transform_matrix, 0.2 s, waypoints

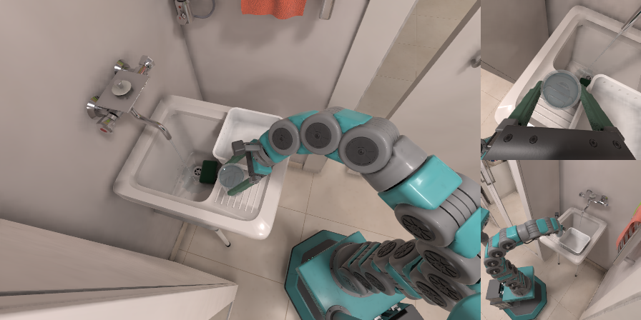R 428 275 859, 22 58 -79, 93 -36 0, 70. Camera 177 336 1466, 42 -16 -89, -47 -88 -6
matrix: 0.280 0.934 0.221 0.428 0.735 -0.356 0.577 0.275 0.617 0.001 -0.787 0.859; gripper: 0.070

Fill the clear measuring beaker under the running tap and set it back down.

matrix: 0.278 0.934 0.223 0.428 0.736 -0.356 0.576 0.275 0.618 0.003 -0.786 0.860; gripper: 0.080
